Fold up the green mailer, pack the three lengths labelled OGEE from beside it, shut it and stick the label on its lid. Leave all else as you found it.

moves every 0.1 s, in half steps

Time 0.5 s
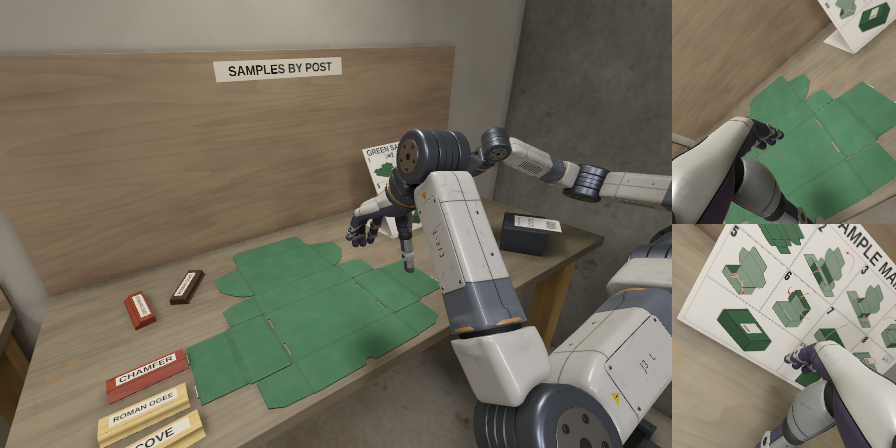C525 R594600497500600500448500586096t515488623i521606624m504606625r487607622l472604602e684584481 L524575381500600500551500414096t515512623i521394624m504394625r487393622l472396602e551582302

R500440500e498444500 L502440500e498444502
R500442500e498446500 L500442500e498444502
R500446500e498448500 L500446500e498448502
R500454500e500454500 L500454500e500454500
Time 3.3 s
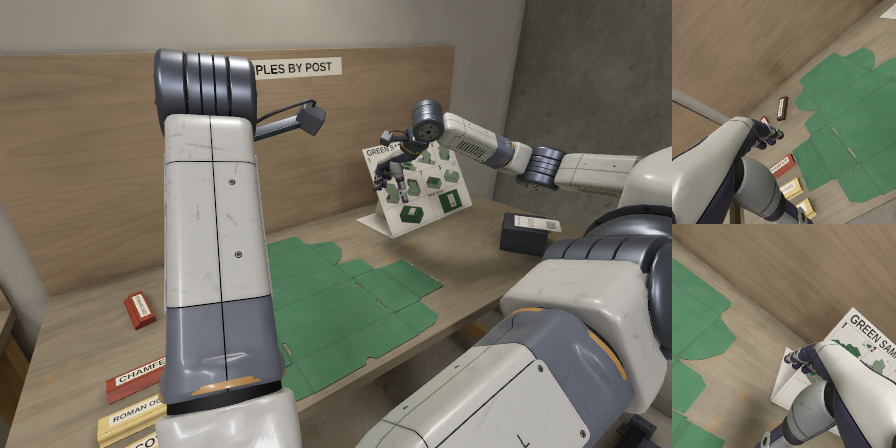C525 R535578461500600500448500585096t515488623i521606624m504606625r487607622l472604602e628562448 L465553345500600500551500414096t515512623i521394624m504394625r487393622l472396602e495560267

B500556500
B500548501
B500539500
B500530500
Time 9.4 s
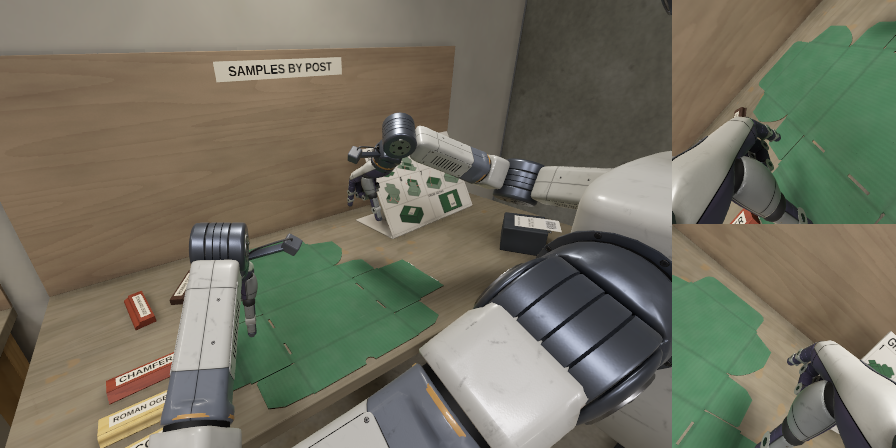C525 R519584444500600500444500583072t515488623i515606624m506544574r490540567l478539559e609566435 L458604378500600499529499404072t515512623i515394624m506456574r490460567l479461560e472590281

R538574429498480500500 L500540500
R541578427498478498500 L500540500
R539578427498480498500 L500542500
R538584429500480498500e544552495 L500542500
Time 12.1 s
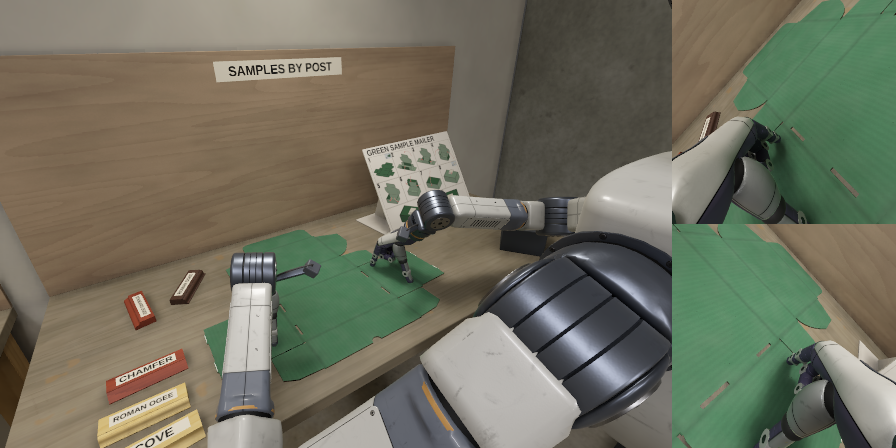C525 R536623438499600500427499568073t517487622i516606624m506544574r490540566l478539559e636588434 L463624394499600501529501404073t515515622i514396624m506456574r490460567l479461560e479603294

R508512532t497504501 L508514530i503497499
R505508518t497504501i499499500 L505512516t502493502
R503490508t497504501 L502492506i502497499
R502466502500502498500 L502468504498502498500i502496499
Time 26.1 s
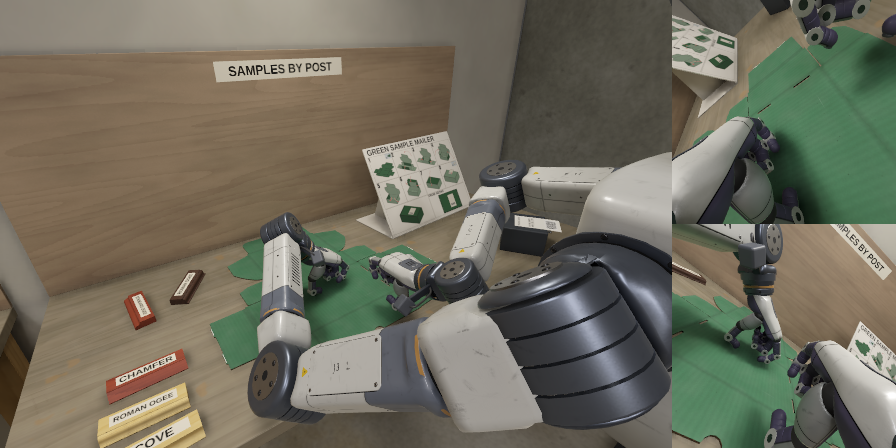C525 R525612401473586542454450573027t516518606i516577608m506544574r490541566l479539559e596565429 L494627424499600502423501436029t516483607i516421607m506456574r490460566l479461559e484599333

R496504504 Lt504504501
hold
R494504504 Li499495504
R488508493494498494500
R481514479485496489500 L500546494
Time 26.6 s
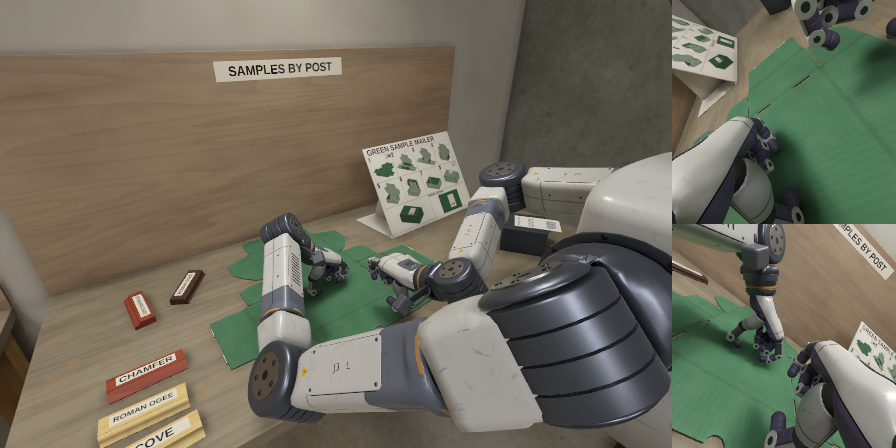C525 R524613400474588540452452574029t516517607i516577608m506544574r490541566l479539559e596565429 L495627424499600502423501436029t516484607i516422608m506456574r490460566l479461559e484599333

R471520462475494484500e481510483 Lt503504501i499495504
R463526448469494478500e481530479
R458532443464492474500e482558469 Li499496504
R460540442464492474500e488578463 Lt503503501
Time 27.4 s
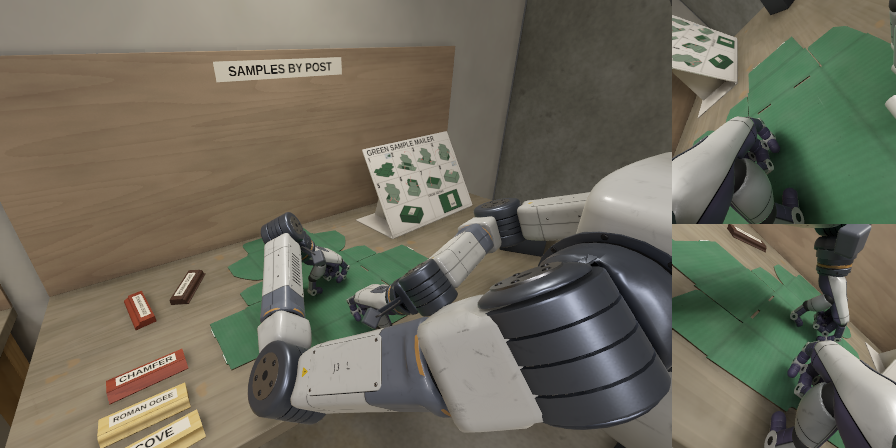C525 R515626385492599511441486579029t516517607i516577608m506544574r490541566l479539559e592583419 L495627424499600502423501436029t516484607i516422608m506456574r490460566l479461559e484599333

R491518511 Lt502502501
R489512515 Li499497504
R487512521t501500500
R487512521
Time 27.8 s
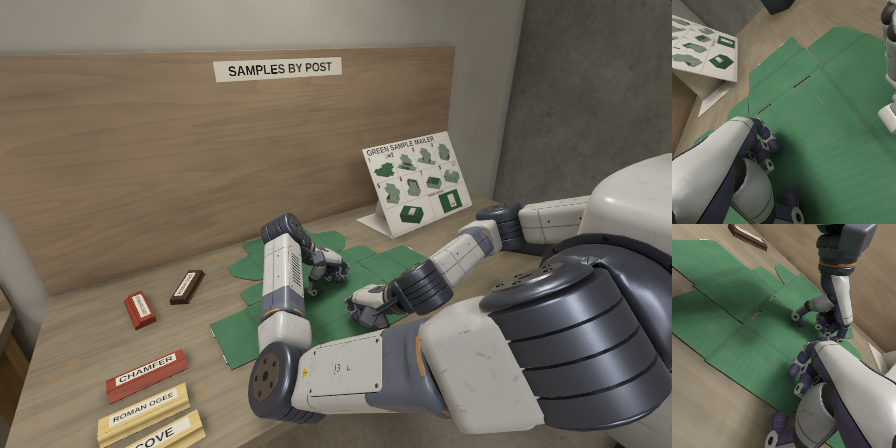C525 R514627386492599510441487579028t515517606i516577608m506544574r490541566l479539559e593585419 L495627424499600502423501436029t516484607i516422608m506456574r490460566l479461559e484600333

R487512521 Lt501499500i500500501
R489512519t501500500 Lt500496500i500503500m500500498r500500498l500499498
R489512519 Lt501494499i501506499m500500497r500500497l501500497
R487512521 Lt501496500i501506500m500500497r500500497l501499497
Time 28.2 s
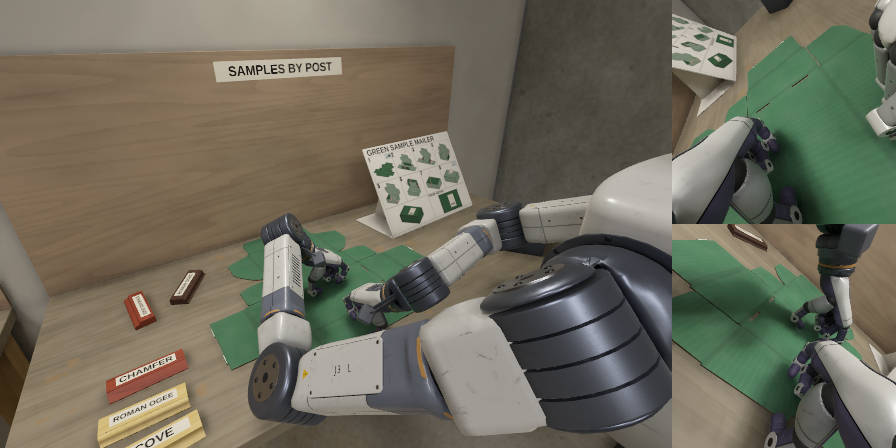C525 R513626387492599510440487579030t515515607i516577608m506544574r490541566l479539559e593585419 L494627423499600501423500436025t514481606i516424606m506456572r490460564l479461557e484600333

Lt501498500i500503500m500500497r500500497l501499497
Rt502502500 Lt502500500i500501501m500500497r500500497
Rt502503499 Lt502500501i500500502m500500497r500499498l500499498
Lt502501501i500499502m500500499l499500500
Rt502504499 Lm500500501r500499501l500500501
R489512519t502505499 Lt502502501m500500502r500500502l500501502
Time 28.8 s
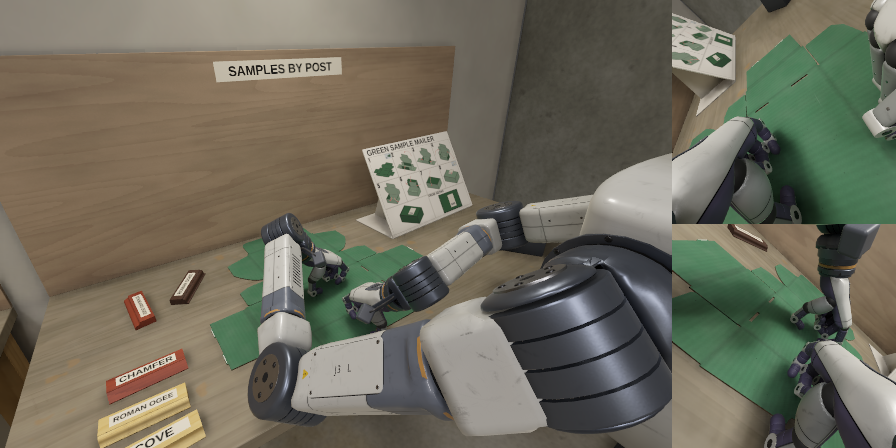C525 R513626387492599510440487579031t516514607i516577608m506544574r490541566l479539559e593585419 L494627423498600501423499436025t514481606i517425606m506456569r490459561l478460555e484600333

R489510519 L500544502m500500503r500500502l501501502
R489508521t502505498 Lr500500502l501501502
R487506521t502506498 Lm500500502
R487504521508502505500 Li500498502r500500501l500500501
R489500519519502513500t501507498e504514494 Lm500500501r500500501l500500501
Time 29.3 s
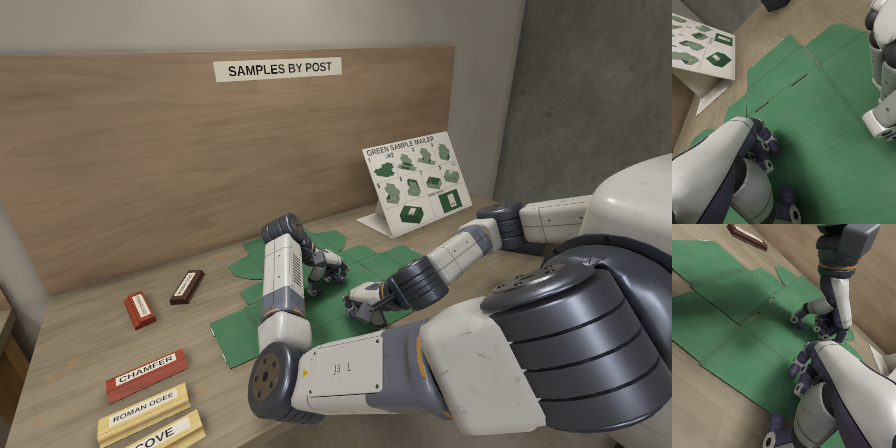C525 R513626388491599511440486579031t517515608i516577608m506544574r490541566l479539559e593585419 L494628423498600501423499436024t513481606i517426606m506456572r490459564l479461558e484599333

R493494514527502520500t500507497e507526488 Lm500500501
R493492512532502526500e509534485
R493488512532502526500t499507497e509532485
R493488512532502526500e509532485 Lr500500501
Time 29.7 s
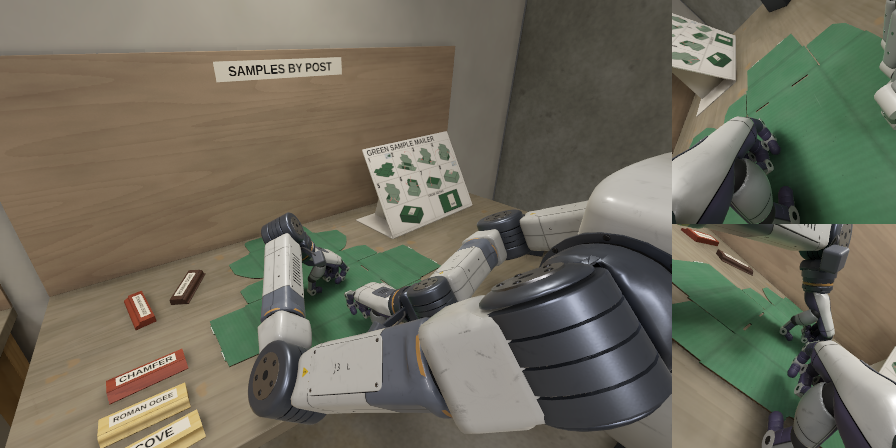C525 R513624388478593529444464574029t518516608i516577608m506544574r490541566l479539559e595590416 L494628424498600501423499436024t512480606i517426606m506456573r490459564l479461558e484599333

R493484514532502524500t498507496e509530485
R493484514530502524500t497507496e509528485
R491482519523502519500e509524489
R489484519515502513500e510516493
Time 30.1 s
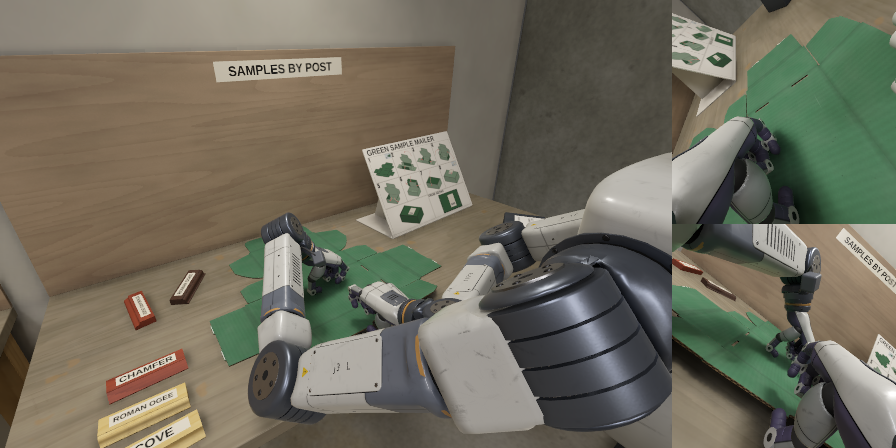C525 R513620388466583545450444566026t517520605i516577608m506544574r490541566l479539559e596596413 L494628424498600501423499436024t512480606i517425605m506456573r490459565l479461558e484599333

R487480523508502505500t498503498e508510497
R486478527502502502500t498502499e506504502
R482478531498502498500t498501499e508506501
R478478535492502495500t498500500e510510499
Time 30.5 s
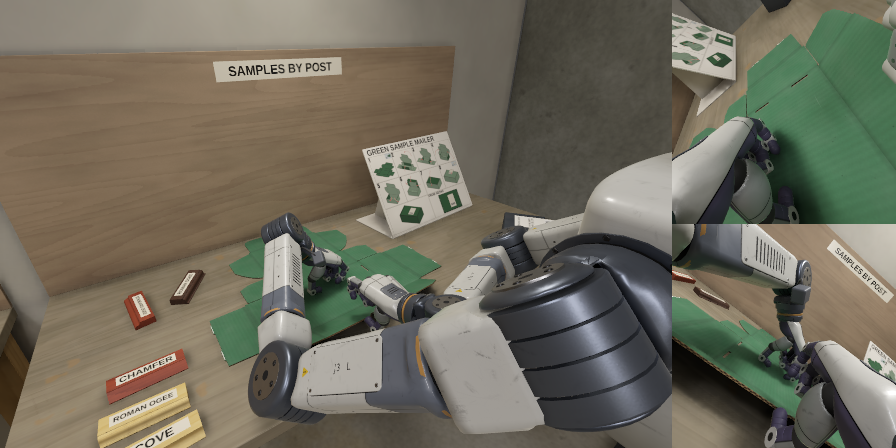C525 R512615389465581547451441565025t516520605i516577608m506544574r490541566l479539559e597598412 L494628424498600501423499436024t512480606i517425605m506456573r490459565l479461558e484599333

R480482535492500493500e510512497
R484494529t498499500e508508499
hold
Rt499499500
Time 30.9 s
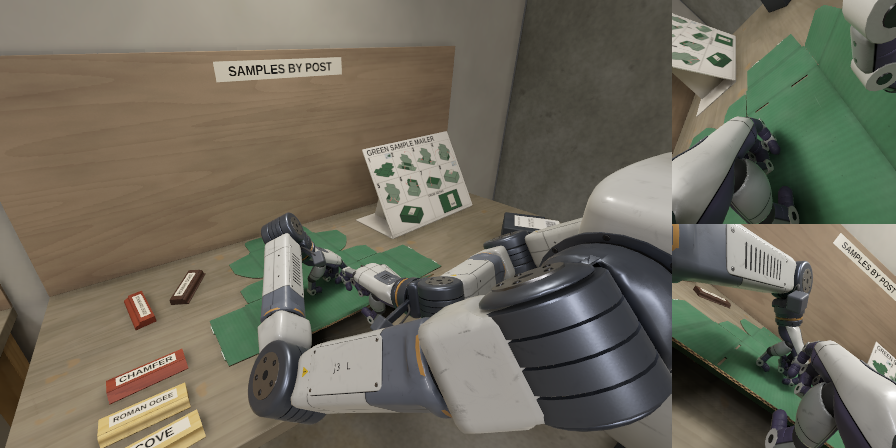C525 R510612391467584543449446567027t515519606i516577608m506544574r490541566l479539559e598600411 L494628424498600501423499436024t512480606i517425605m506456573r490459565l479461558e484599333

R493510518
R491508521500502500500t499499500
R482498533496504496500
R473488544492506493500
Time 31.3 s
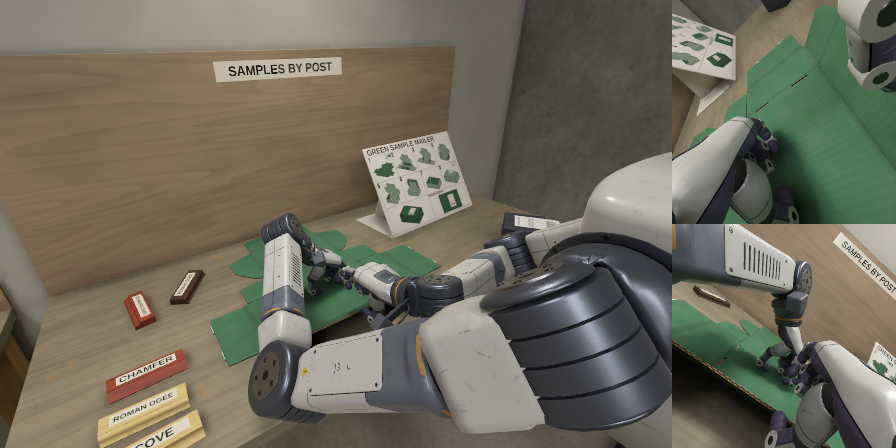C525 R510611392468585542449447568028t515517606i516577608m506544574r490541566l479539559e597599411 L494628424498600501423499436024t512480606i517425605m506456573r490459565l479461558e484599333

R486496527487508489500t499500500e488486503
R512516497481506485500e490486505
R533536482481504485500e502498506
R539546487483504489500t501500500e518512507
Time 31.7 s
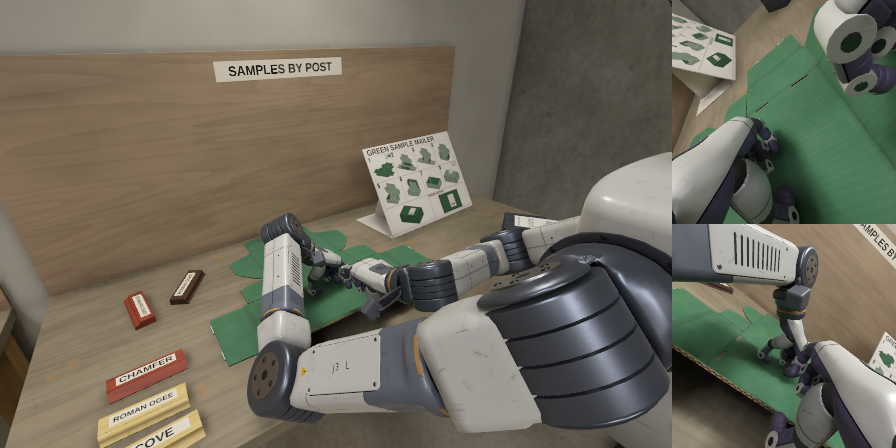C525 R511612392476591534448459575029t515517607i516577608m506544574r490541566l479539559e596597412 L494628424498600501423499436024t512480606i517425605m506456573r490459565l479461558e484599333

R540552495485504489500 L502544496
R538554500485502489500
R543554515481502485500
R546552535475504484500
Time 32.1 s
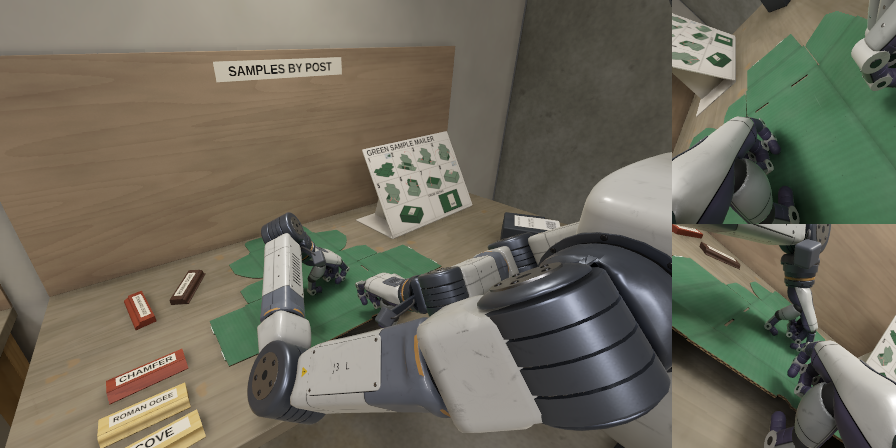C525 R520622390483595525447470579029t516517607i516577608m506544574r490541566l479539559e602602412 L494628424498600501423499436024t512480606i517425605m506456573r490459565l479461558e484599333

R538538556475504484500
R522522565481504485500
R504496560489502491500e522484529
R495478550e508476526
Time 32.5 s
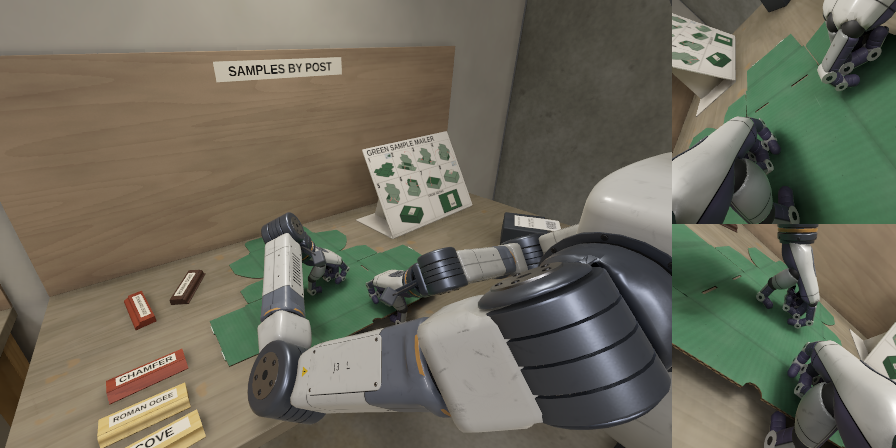C525 R526626400492599512447485583029t516517607i516577607m506544574r490541566l479539559e611603417 L494628424498600501423499436024t512480606i517426605m506456573r490459565l479461558e484599333

R491456547e500470526
R491444553e500468526
R490442567e504464530
R487452581e510466531
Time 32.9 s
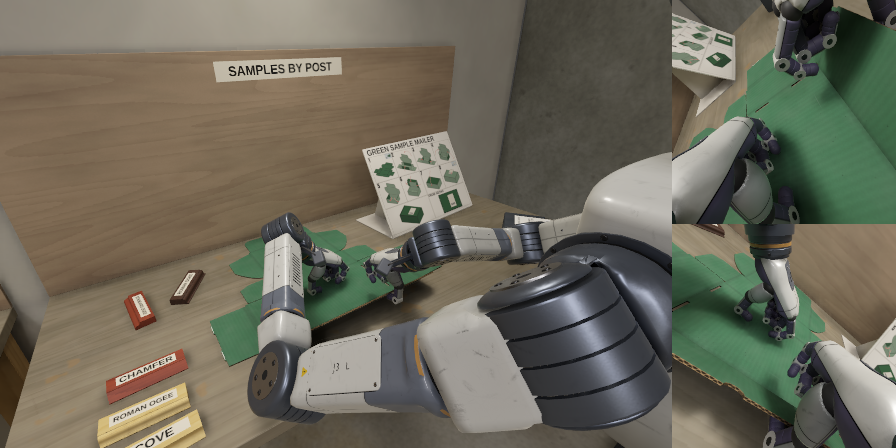C525 R525616409492599512447486583030t517515607i516577608m506544574r490541566l479539559e611598422 L494628424498600501423499436024t512480606i517425605m506456573r490459565l479461558e484599333

R484470593e516470529
R478488600t498502499e520476525
R474512596t498503498e517484517
R472532590t497503498e515492511
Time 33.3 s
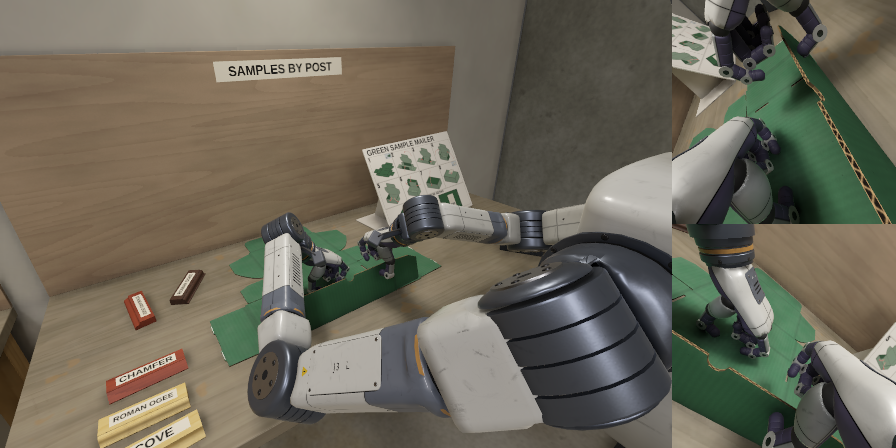C525 R523612425493599512447486583030t517515607i516577608m506544574r490541566l479539559e614593426 L494628424498600501423499436024t512480606i517425605m506456573r490459565l479461558e484599333

R469550574t497503498
R470562560
R479556541
R486550531
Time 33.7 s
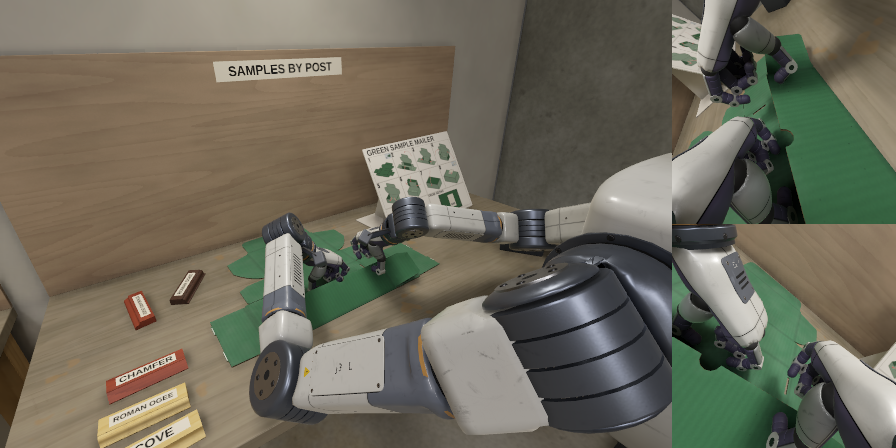C525 R519617434492599512446486583029t514517606i516577608m506544574r490541566l479539559e615593426 L495628423498600502423499436024t511480606i517425605m506456573r490459565l479461558e484599334

R499528514502502500500
R512506503506500502500t502502499
R529490486506490504500
R546478473504478504500t501500500e555512512
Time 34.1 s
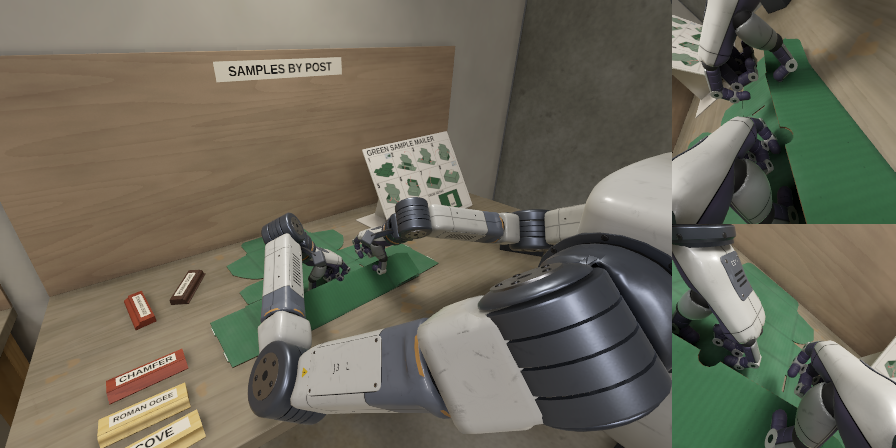C525 R521616433491599514445484582026t516519606i516577608m506544574r490541566l479539559e617593427 L495628424498600501423499436024t512480605i517425605m506456573r490459565l479461558e484599333

R562482468500470502500e575510515
R573496475500466500500
R575514489500462498500t500499500
R572522499500462498500
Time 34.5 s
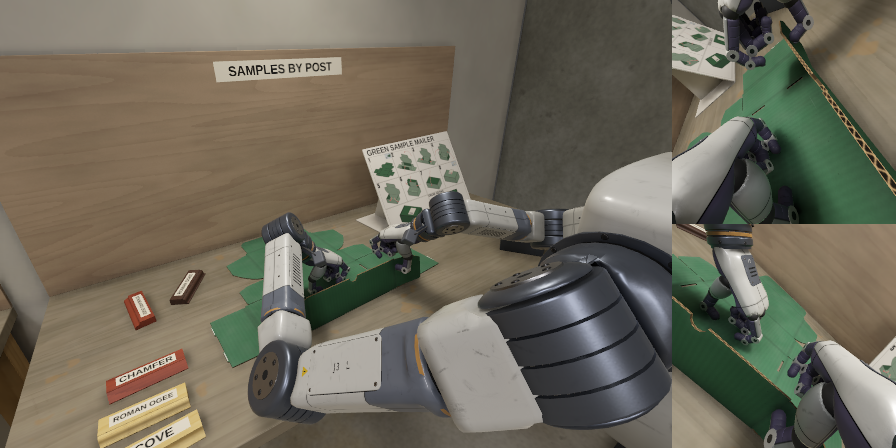C525 R534613427487598513430482569027t517518606i516577608m506544574r490541566l479539559e633594430 L495628424498600501423499437024t512480605i517425605m506456573r490459565l479461558e484599333

R555522518498474498500t500499500
R534514534498486500500t499499500
R499512548498484500500
R471512554498474500500t499499500
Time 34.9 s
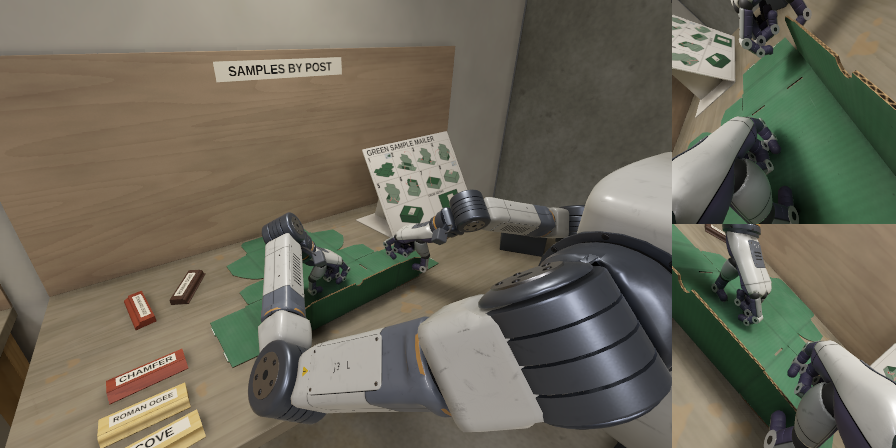C525 R542615431486598511420482558028t516517606i516577608m506544574r490541566l479539559e647593431 L495628424498600501423499436024t512480606i517425605m506456573r490459565l479461558e484599333

R447512550498464498500
R438514538500460498500
R433510520500458500500e463474514
R432504504500458500500
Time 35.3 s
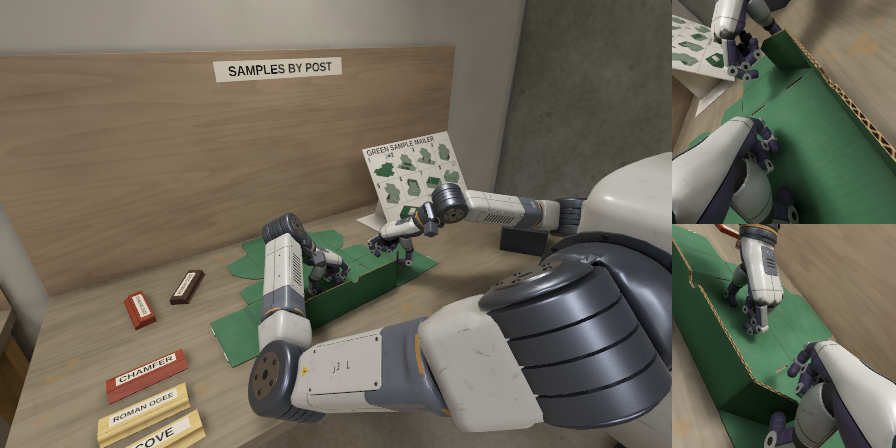C525 R532617438484599507408483536029t516516607i516577608m506544574r490541566l479539559e643589434 L495628424498600501423499437024t512480606i517425605m506456573r490459565l479461558e484599333

R433498488498458500500
R432496472498458500500
R437500458498458500500
R442504444500458500500
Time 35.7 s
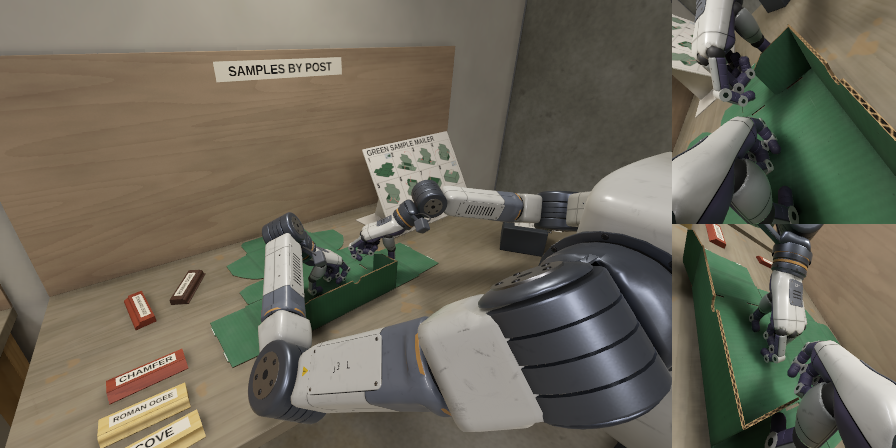C525 R520615433483599502402483510029t515516607i516577608m506544574r490541566l479539559e633585435 L495628424498600501423499437024t512480606i517425605m506456573r490459565l479461558e484599333

R454516433500458500500t501501500
R463522424500458500500
R477530419498460500500
R487530425498462498500t501500500
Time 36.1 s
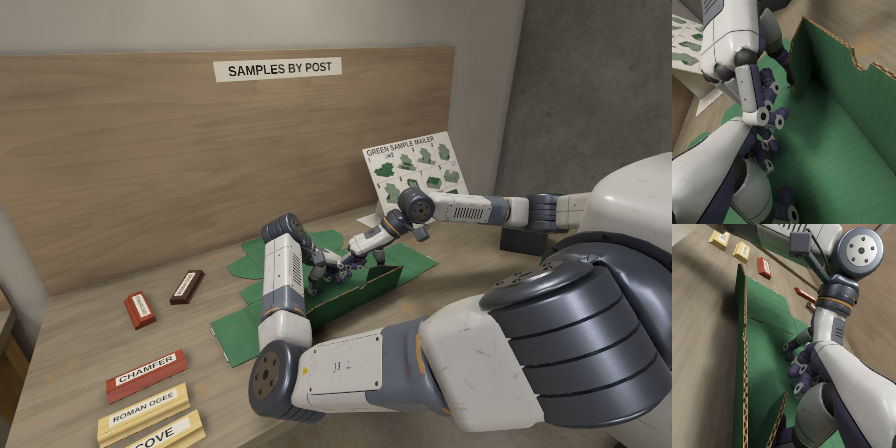C525 R514618418482598498403482483028t516517607i516577607m506544574r490541566l479539559e625586433 L495628424498600501423499436024t512480605i517425605m506456573r490459565l479461558e484599333

R502524442498470498500
R507516457500476500500
R507512480
R502508494t502500500
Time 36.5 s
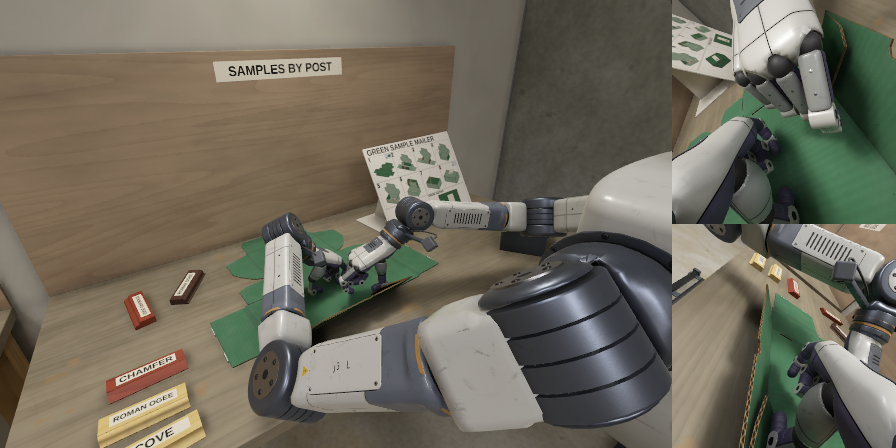C525 R515620409483598495407482467028t515517607i516577608m506544574r490541566l479539559e624587432 L495628424498600501423499436024t512480606i517426605m506456573r490459565l479461558e484599333

R499496516500500498500
R498478536502502500500
R504452560508504501500t502499500e511462521
R510432569512504503500e518450527
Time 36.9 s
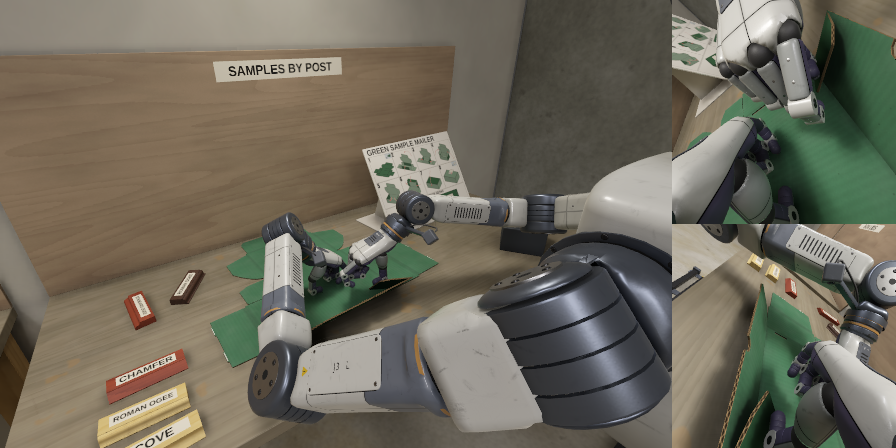C525 R516616413483598497407483467028t517517607i516577608m506544574r490541566l479539559e625585434 L495628424498600501423499436024t512480605i517426605m506456573r490459565l479461558e484599333

R518416569514502503500
R524412561512502503500t499500500
R529428570512504503500
R528452586514504503500
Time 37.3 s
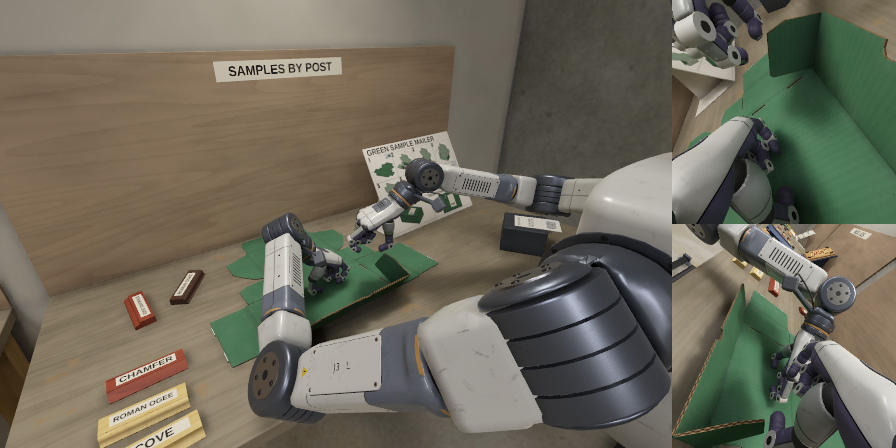C525 R521600425480598507407484467029t517517607i516577608m506544574r490541566l479539559e630575439 L495628424498600501423499436024t512480605i517426605m506456573r490459565l479461558e484599333

R525486605514504503500
R521510611514504503500
R509534610512504503500
R499548606512502503500
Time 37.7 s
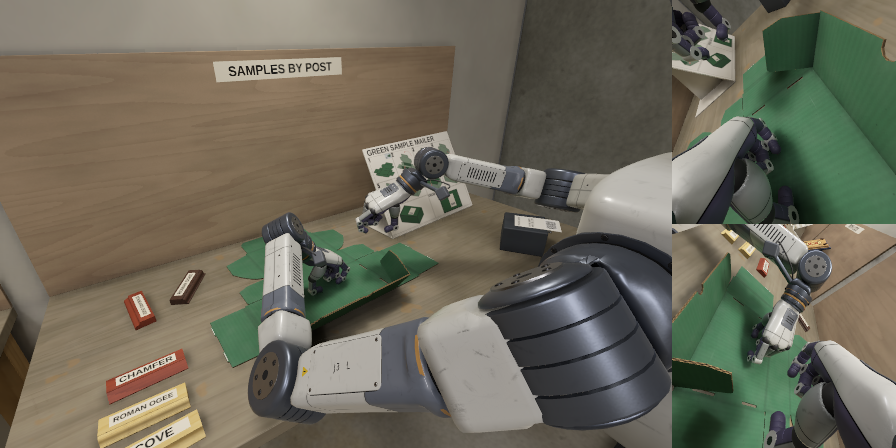C525 R526599445478596517407484468029t516517607i516577608m506544574r490541566l479539559e636573440 L495628424498600501423499436024t512480606i517426605m506456573r490459565l479461558e484599333

R487562603512502501500
R482570597514504501500
R480578587512504503500e479520491
R483586577512502503500
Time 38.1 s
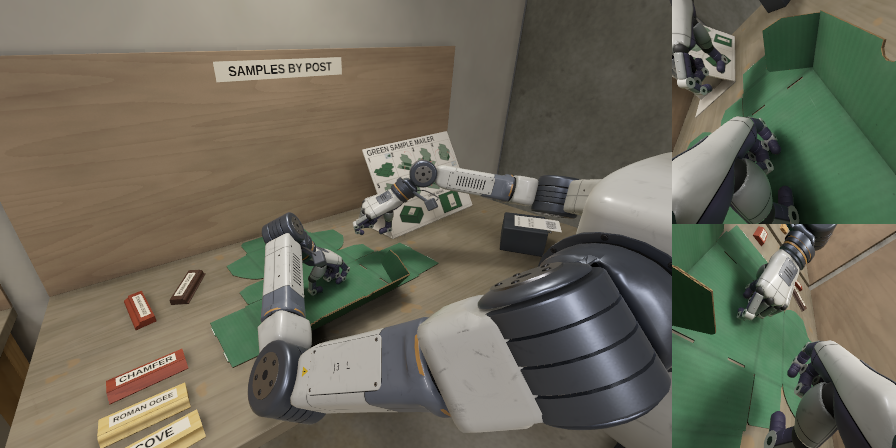C525 R524610463477594525406486469029t516517607i516577608m506544574r490541566l479539559e634577438 L495628424498600501423499436024t512480606i517426605m506456573r490459565l479461558e484599333

R487584551
R492574525
R495550508
hold
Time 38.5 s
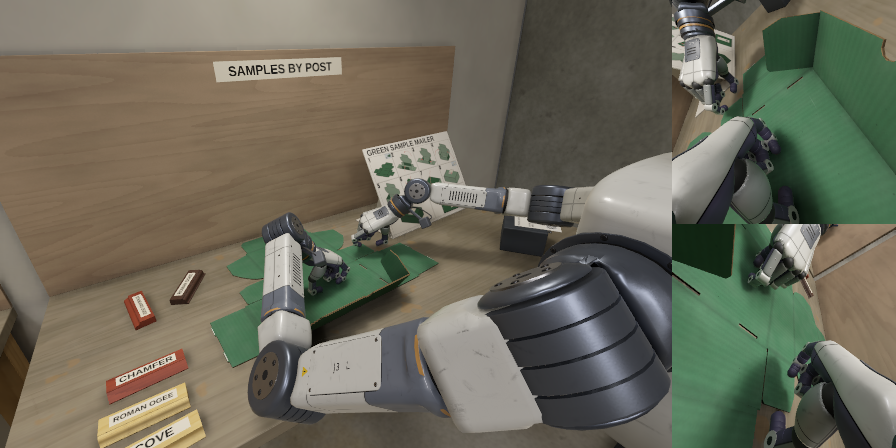C525 R523623469477593528406486468029t516517607i516577608m506544574r490541566l479539559e631582436 L495628424498600501423499436024t512480606i517426605m506456573r490459565l479461558e484599333

R496508504500502500500
hold
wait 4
R494506504
hold
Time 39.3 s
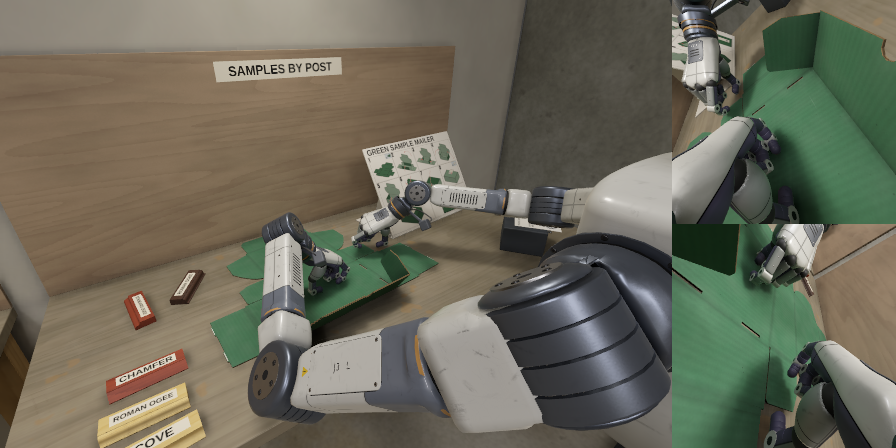C525 R523624469477593528406486469029t516517607i516577608m506544574r490541566l479539559e631582436 L495628424498600501423499436024t512480606i517426605m506456573r490459565l479461558e484599333

hold
R487520511500496500500 L498544496496500498500
R479530515500492500500 L500544496494500500500
R475530512
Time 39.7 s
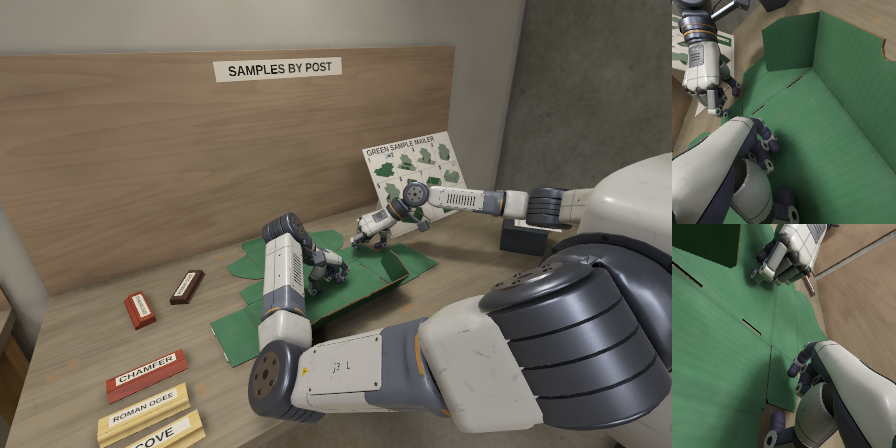C525 R522626470476593528407486467029t516517607i516577608m506544574r490541566l479539559e629583435 L495628424497600501423498437024t512480606i517426605m506456573r490459565l479461558e484599334

R476516502
R482514495
R484512495 L498542496
hold
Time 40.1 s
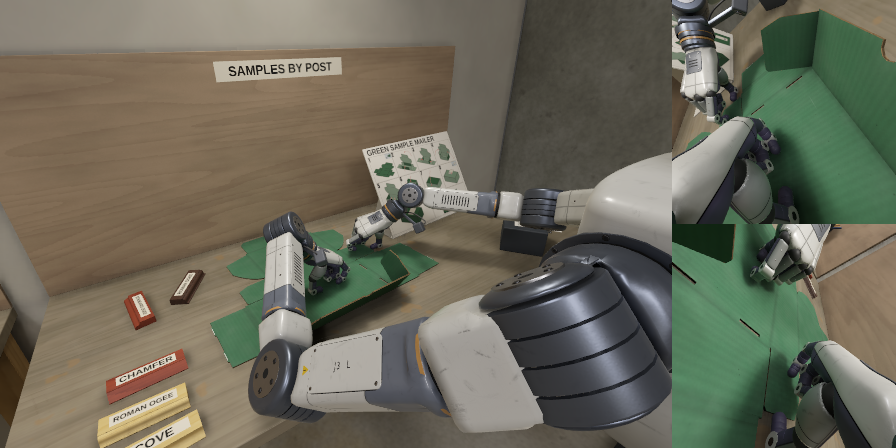C525 R519626470476593528407486466029t515516607i516577608m506544574r490541566l479539559e626583435 L495628424497600500423498437024t512480606i517426605m506456573r490459565l479461558e484599334

R492510501498498502500
R494504498495494512500t502501500
R496500498489490523500
R496496500489492523500t502502499
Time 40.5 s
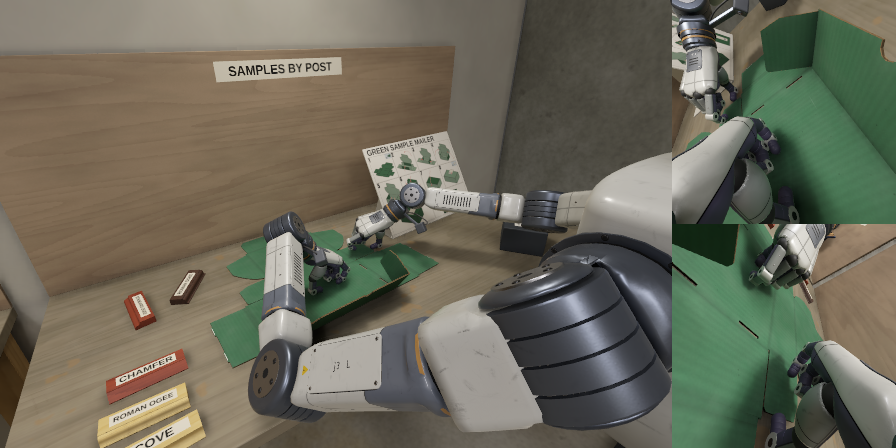C525 R519625469469592525409479463030t515516607i516577608m506544574r490541566l479539559e627585434 L495628424497600500423498437024t512480606i517426605m506456573r490459565l479461558e484599334

R494492500
R490486499498498504500
R486478495t502502499
R483470491
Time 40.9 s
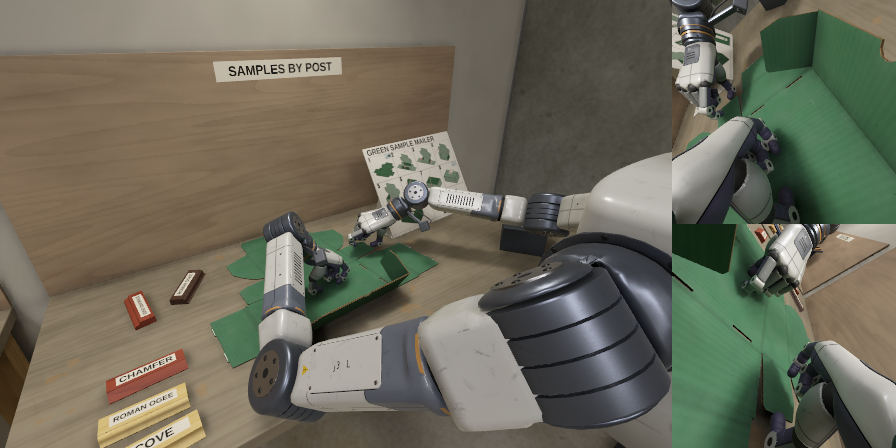C525 R519622470463590523412474461030t516516607i516577608m506544574r490541566l479539559e628586434 L495628424497600500423498437024t512480606i517426605m506456573r490459565l479461558e484599334

R479466489
R473466486t502503498e491478509
R469470484
R473482486
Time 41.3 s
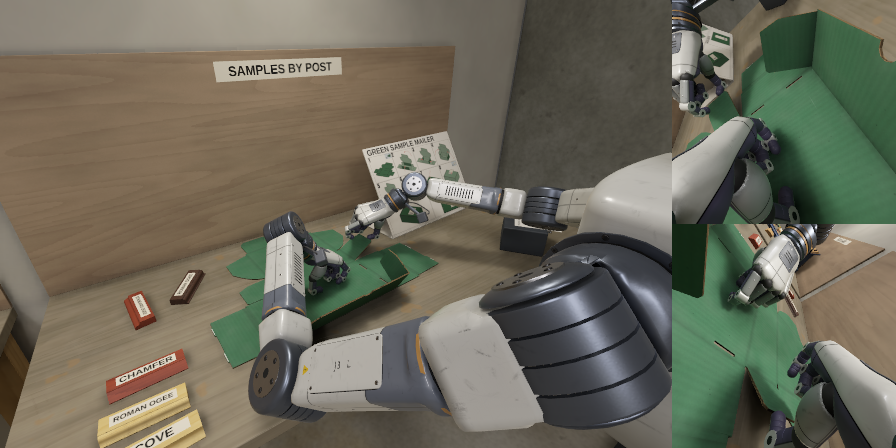C525 R516615468463590523412473461028t517518606i516577608m506544574r490541566l479539559e627582435 L495628424497600500423498437024t512480606i517426605m506456573r490459565l479461558e484599334

hold
hold
Rt501500500
hold
